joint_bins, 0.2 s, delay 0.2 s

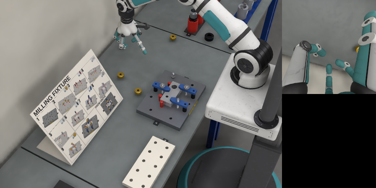R joints 14 54 74 0 52 -67, 694 -153 103, 0 0 -100, 60 80 0, 36, tips 0 -26 132, 113 -36 129, 15 22 133, -15 21 132, -111 -36 131. Torso joints 772. Base. Camera -62 1182 1497, 30 -58 -76, -90 -44 -2

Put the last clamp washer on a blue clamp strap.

131 159 83 128 142 125 59 128 128 128 128 128 128 128 128 128 128 128 128 128 128 128 128 128 128 128
